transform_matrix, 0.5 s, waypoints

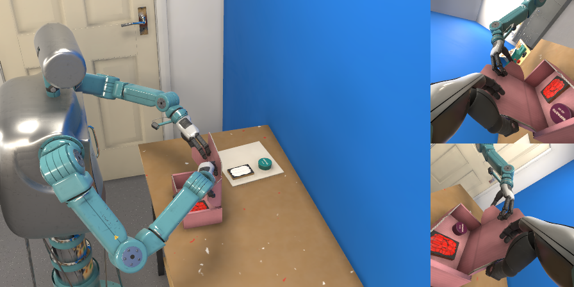R 501 -91 969, 37 28 -88, 24 89 38, 64, tips 14 6 124, 21 85 125, 4 85 125. L 504 83 969, 38 -28 -88, -23 89 -39, 64, tips 15 -6 124, 21 -86 125, 4 -85 125. Base. Camera 146 -1442 2183, 21 77 -60, 97 -26 0
right matrix: -0.896 0.240 0.375 0.501 0.355 0.893 0.277 -0.091 -0.268 0.381 -0.885 0.969; gripper: 0.064; thumb: 0.014 0.006 0.124; index: 0.021 0.085 0.125; middle: 0.004 0.085 0.125
left matrix: -0.898 -0.226 0.377 0.504 -0.345 0.895 -0.285 0.083 -0.273 -0.386 -0.881 0.969; gripper: 0.064; thumb: 0.015 -0.006 0.124; index: 0.021 -0.086 0.125; middle: 0.004 -0.085 0.125
base: 0.000 0.000 0.000

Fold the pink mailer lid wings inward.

right matrix: -0.896 0.238 0.375 0.501 0.355 0.891 0.282 -0.088 -0.267 0.385 -0.883 0.972; gripper: 0.060; thumb: 0.017 0.010 0.124
left matrix: -0.898 -0.231 0.374 0.503 -0.347 0.895 -0.281 0.080 -0.269 -0.382 -0.884 0.972; gripper: 0.059; thumb: 0.017 -0.011 0.124; index: 0.021 -0.085 0.125; middle: 0.005 -0.086 0.125
